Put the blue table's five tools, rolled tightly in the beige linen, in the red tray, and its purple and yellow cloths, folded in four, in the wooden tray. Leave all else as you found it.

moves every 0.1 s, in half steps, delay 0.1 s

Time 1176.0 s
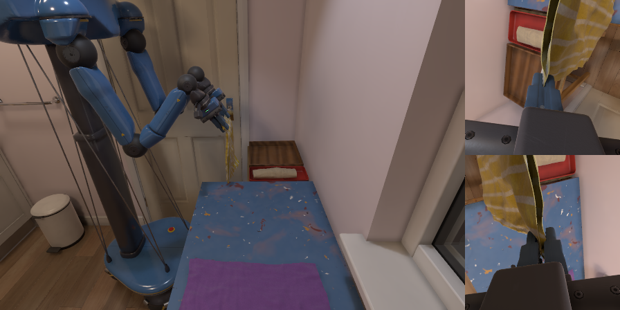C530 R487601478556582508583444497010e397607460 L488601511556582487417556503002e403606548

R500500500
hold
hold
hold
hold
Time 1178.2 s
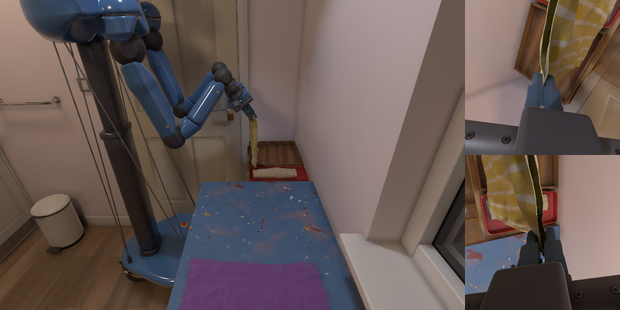C530 R521602513553583519582444513010e436607479 L515602546557582498418556487002e425606566

L496498497500500500500 B509502508
hold
hold
hold
hold
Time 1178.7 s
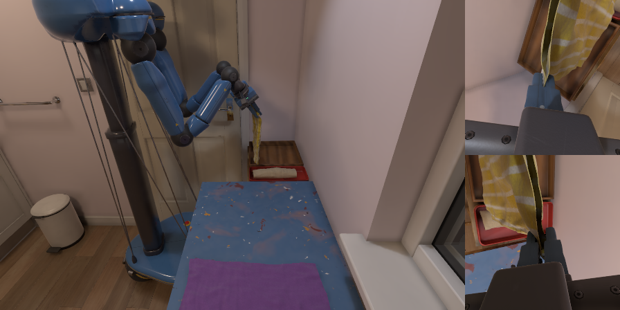C530 R523601517553582520582444515010e439607480 L517601550557582499419556485002e427606567

L502500502
hold
hold
hold
hold
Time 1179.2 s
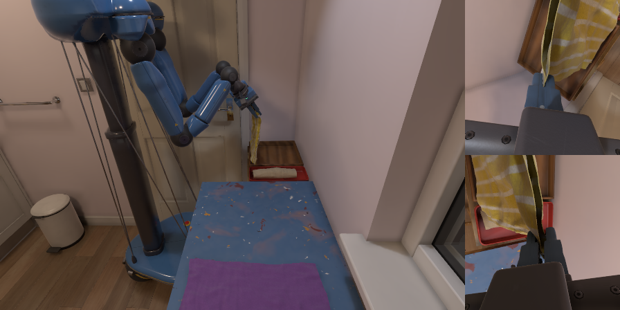C530 R524602517553582520582444515010e439607480 L518602550557582499418556485002e427606568

hold
hold
hold
hold
hold
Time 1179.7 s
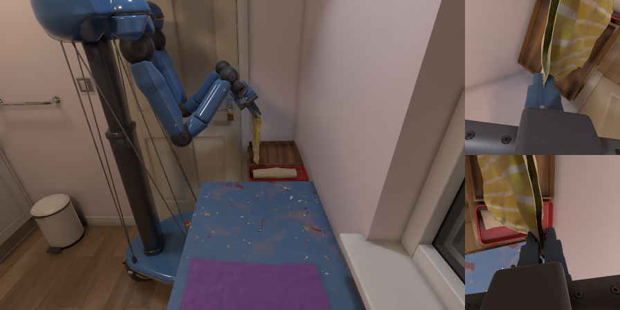C530 R523601517553582520582444515010e439607480 L517601550557582499419556485002e427606568

R500500514500502500500 L501500516500502500500
R501498531500506500500 L503498531500506500500
R502498537498506500500 L506498536498506500500
R502500535498506500500 L508500536498506500500
R503500531500506500500 L509500534500506500500
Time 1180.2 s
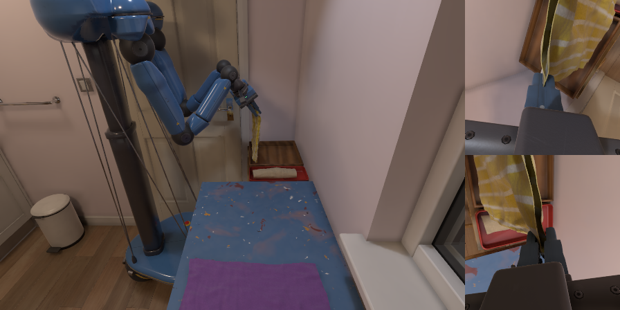C530 R524601523554583517582444512010e441606484 L519601556557582497418556488002e427606571

R503500529500506500500 L509500530500506500500
R502500527500506500500 L512500526498506500500
R502498525500506500500 L512500526498506500500
R504498523498506500500 L512500526500506500500
R504500523498506500500 L512500524500506500500
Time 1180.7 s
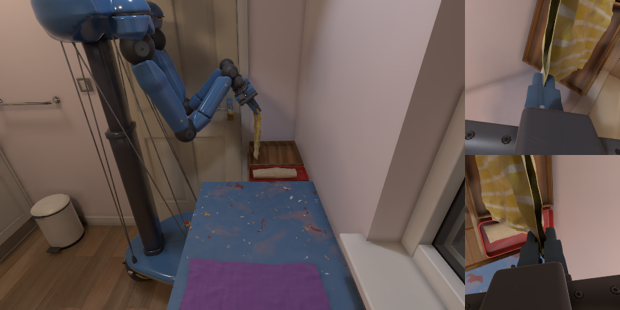C530 R525601531555583514583444507010e443605489 L522602564556582492417556493002e429606574

R505500521500506500500 L513498520500506500500
R505500519500506500500 L513498520498506500500
R503500517498508500500 L513500516498508498500
R504500515498506500500 L514500514500508498500
R508500515500504500500 L516500515
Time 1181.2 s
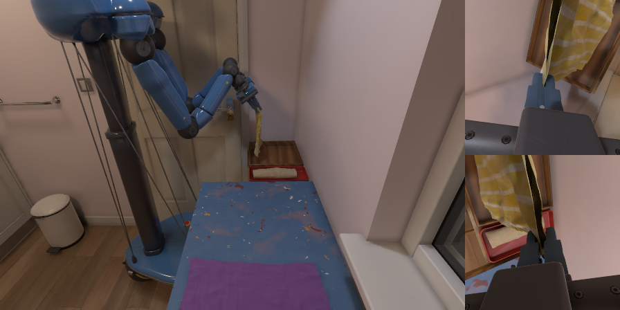C530 R526602536555583509583444503010e445603493 L526602570556582488417556498002e431605576

R510500512502504500500 L516502513502502500500
R514502511 L520502512502502500500
R518502511502502498500 L522502512502504500500
R518502511502502498500 L523502510
R519504509502502500500 L523502508502502498500
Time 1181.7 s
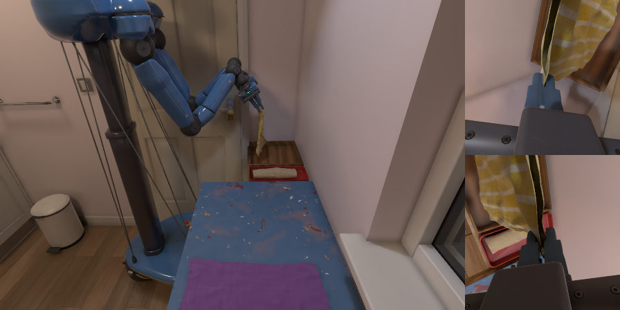C530 R530602540556582508583444499010e448601495 L531602573555582487417556501002e436603578

R521504506502504500500 L521504506502504498500
R522504502 L522504504
R518506501 L522506502502502500500
R516508499502500500500 L518508499
R518512499 L517512497
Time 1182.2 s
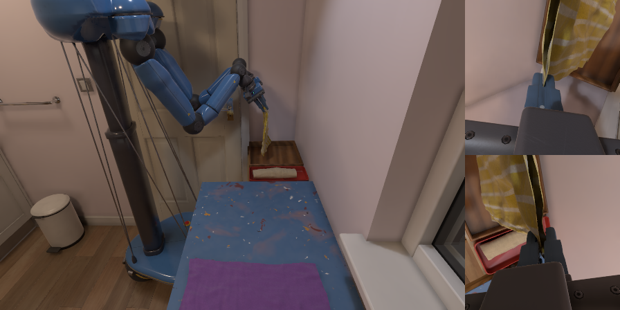C530 R536604541556583508583444497010e451600496 L538604574555582487417556504002e440601578

R518514499 L518514499
R518516499 L518516499
R518518499 L518518499
R518520499 L518520499
R520518499 L520520499
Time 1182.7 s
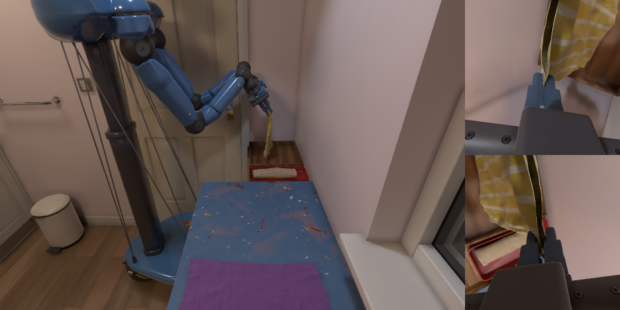C530 R541609541556583509583444496010e452600495 L543609574555582487417556504002e441600578

R520518499500500498500 L520518499
R522520500 L520518499500500498500
R523520498 L523520498
R523520498500500498500 L525520498
R524522500 L524520500500500498500
